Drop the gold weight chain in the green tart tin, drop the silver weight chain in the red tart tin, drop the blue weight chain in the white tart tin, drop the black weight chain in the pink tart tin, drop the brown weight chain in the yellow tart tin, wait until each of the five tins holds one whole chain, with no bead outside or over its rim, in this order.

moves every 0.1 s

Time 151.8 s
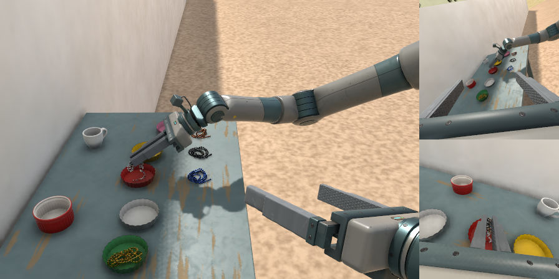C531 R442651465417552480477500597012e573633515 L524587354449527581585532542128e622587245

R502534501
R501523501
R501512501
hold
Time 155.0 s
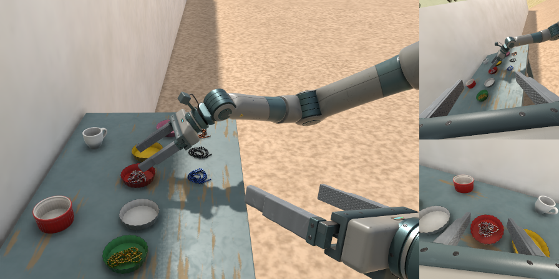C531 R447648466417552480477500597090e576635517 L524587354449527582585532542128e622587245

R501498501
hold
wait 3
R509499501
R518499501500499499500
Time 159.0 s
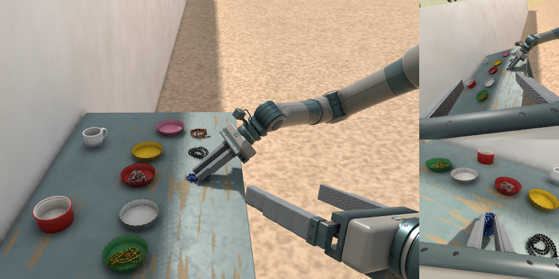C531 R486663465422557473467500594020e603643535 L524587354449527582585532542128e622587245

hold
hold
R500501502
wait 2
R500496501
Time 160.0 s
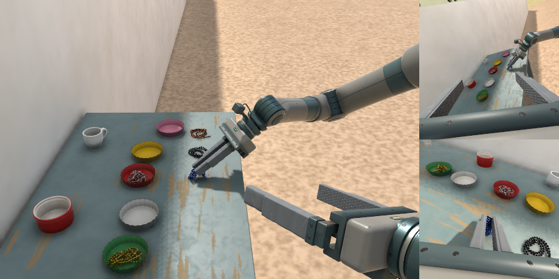C531 R486657466422557474468499595014e601641536 L524587354449527582585532542128e622587245

R501439501e477475508
R501435500e474473506
R501435500
R501440500
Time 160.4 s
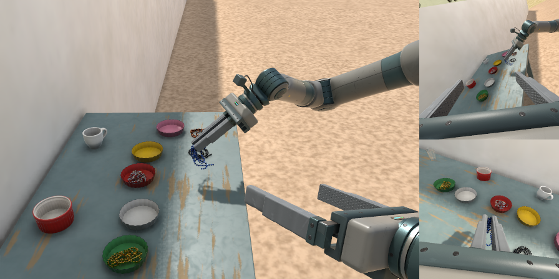C531 R486636466422557474468499595011e593632539 L524587354449527581585532542128e622587245

R501448500
R501461501
R501473500
R501485501
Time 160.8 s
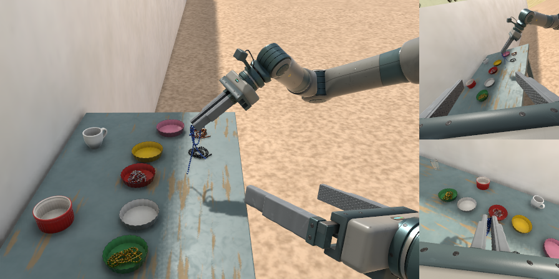C531 R486621466422557474468499595011e587625539 L524587354449527582585532542128e622587245

hold
hold
hold
R501499500
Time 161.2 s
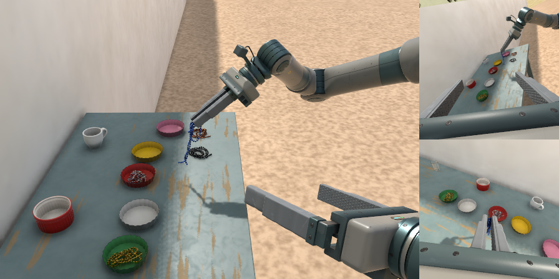C531 R486620466422557474468499595011e586624539 L524587354449527582585532542128e622587245

hold
hold
hold
R501500500
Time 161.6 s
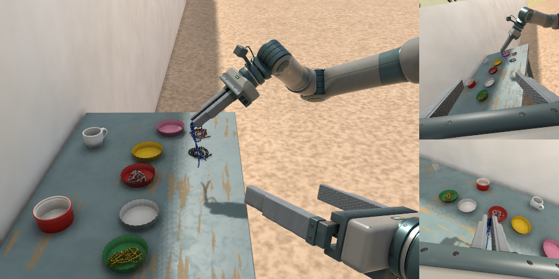C531 R486620466422557474468499595011e586624539 L524587354449527581585532542128e622587245

hold
hold
hold
hold
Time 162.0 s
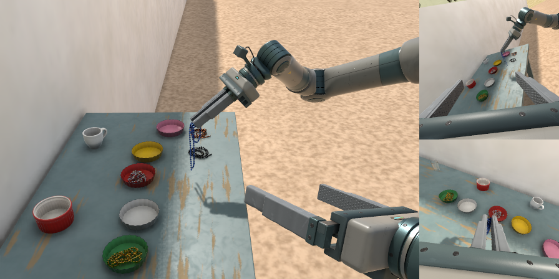C531 R486620465422557474468499595011e586624539 L524587354449527582585532542128e622587245

hold
hold
hold
hold
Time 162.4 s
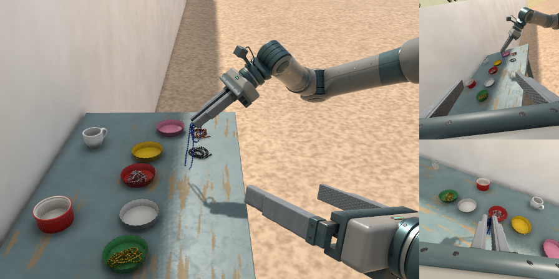C531 R486620465422557474468499595011e586624539 L524587354449527582585532542128e622587245

hold
hold
hold
hold
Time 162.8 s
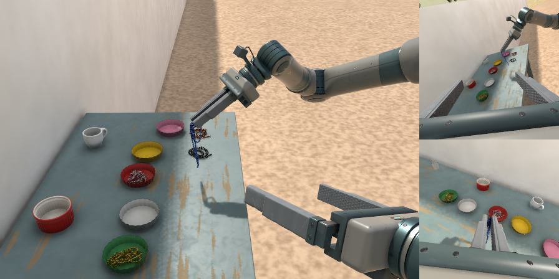C531 R486620465422557474468499595011e586624539 L524587354449527582585532542128e622587245

hold
hold
hold
hold
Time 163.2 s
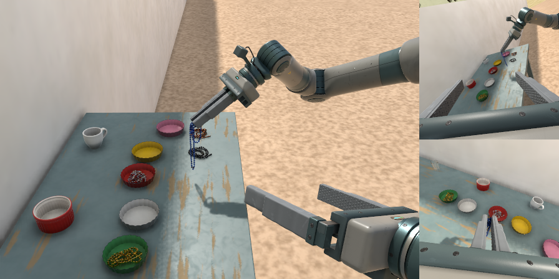C531 R486620465422557474468499595011e586624539 L524587354449527582585532542128e622587245

R500496499
R498493497
R494488493
R490485487499499501500
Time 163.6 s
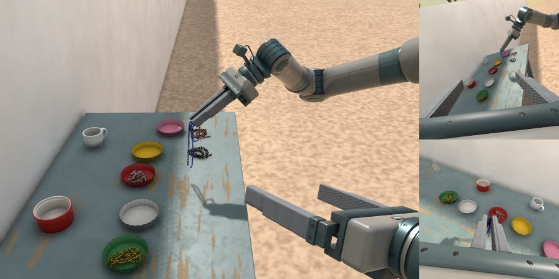C531 R485618464422557474468499595011e584624537 L524587354449527581585532542128e622587245

R484486480
R478490474499498501500
R472494467499498502500
R468497462499497502500
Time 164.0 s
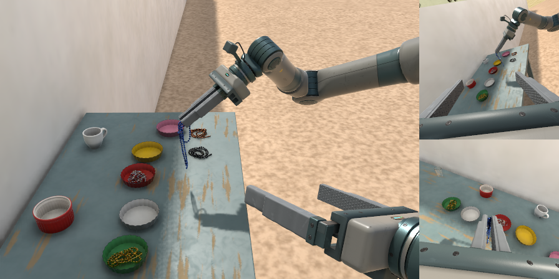C531 R478615456422556472466500594011e576623530 L524587354449527581585532542128e622587245

R465498458499497502500
R464498456499497502500
R464498455499497502500
R464498456499497503500
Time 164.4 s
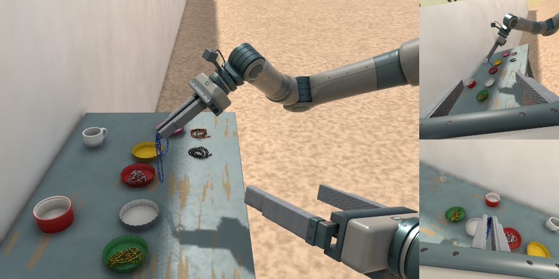C531 R465615441423555468462500593011e566622516 L524587354449527581585532542128e622587245

R467498460
R470499465499498502500
R476503471499498502500
R481509477
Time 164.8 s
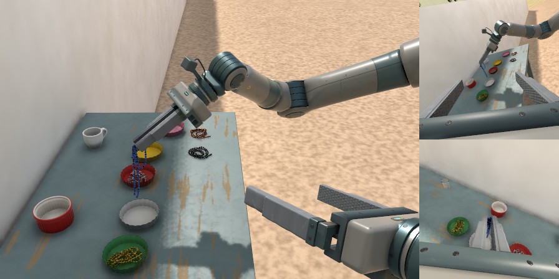C531 R454615428423553466460500591011e559621504 L524587353449527581585532542128e622587245

R487521485
R492532491
R497541497
R500545499
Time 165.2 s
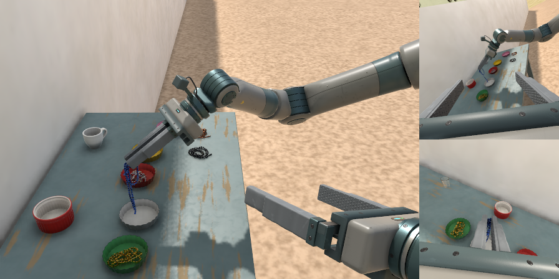C531 R450624424422552465459500591011e560625499 L524587354449527581585532542128e622587245

R501548500
R501548500
R501549501
R502548501
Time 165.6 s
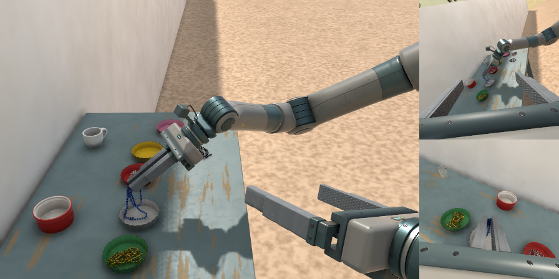C531 R449641423422552465459500591011e565633498 L524587354449527582585532542128e622587245

R502546501
R501541501
R501533501
R501522501
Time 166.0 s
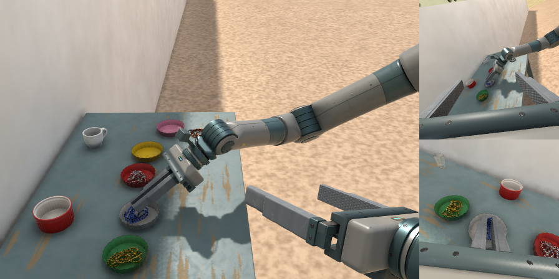C531 R450656423422552465459500591011e569639497 L524587354449527582585532542128e622587245

R501512501
hold
hold
hold
hold
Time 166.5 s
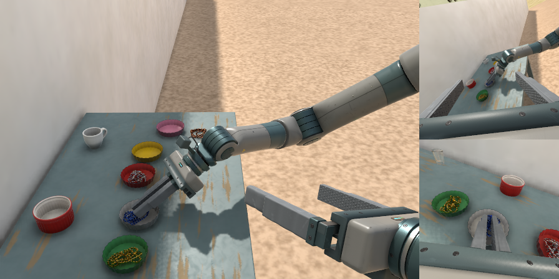C531 R450659424422552465459500591011e570640496 L524587354449527582585532542128e622587245

hold
R501498501
R501498502
hold
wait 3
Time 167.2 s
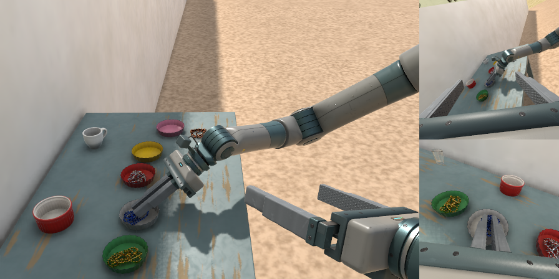C531 R450659424422552465459500591011e570640497 L524587354449527582585532542128e622587245

R501499501500500500532
hold
hold
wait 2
R503495501
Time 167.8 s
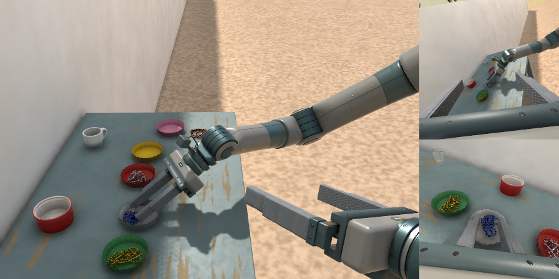C531 R450659424422552465459500591043e570640497 L524587354449527582585532542128e622587245

R505490502
R508480504
R511471506500499500540e497491513
R512470507500500500540e497490514
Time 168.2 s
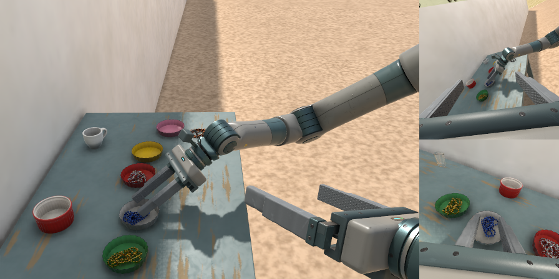C531 R452654425422552465459500591060e570639499 L524587354449527582585532542128e622587245

R510474506500500500530
R507484503
hold
hold
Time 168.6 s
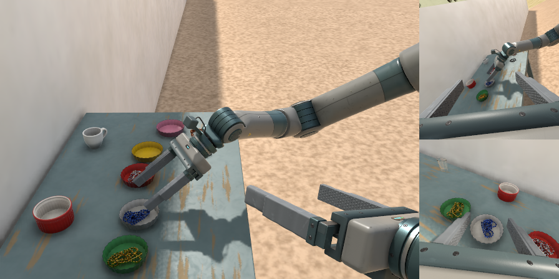C531 R454648426422552465459500591090e569637502 L524587354449527582585532542128e622587245

hold
R504499507
R507499514500501500500
R513499528500503500500
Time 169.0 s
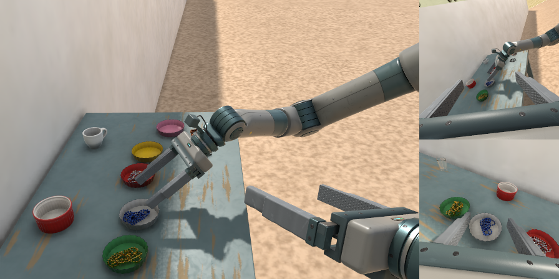C531 R455648428422552465459500591090e570637504 L524587354449527582585532542128e622587245

R518499540500505499500
R522499551500506499500
R525500555500506499500
R526500558500506499500
